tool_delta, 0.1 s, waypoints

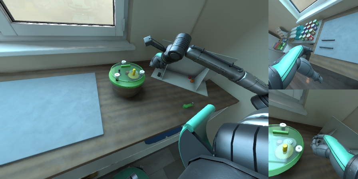R 132 284 444, -16 98 11, 19 -8 98, 0, tips 33 78 95, 29 110 122, 5 40 64, -10 38 59, -22 38 54. L -524 236 -79, 0 100 0, 90 0 -43, 96, tips 15 12 123, 21 -106 124, 4 -106 125, -13 -107 122, -28 -104 102. Base. Head -35 35. Camera 448, 8 70 71, 99 -12 0

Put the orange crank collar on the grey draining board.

R453520511493504525500t500500500i500501499m500500500r500499501l500500500 L500500499500500500500 B500500500 E499499
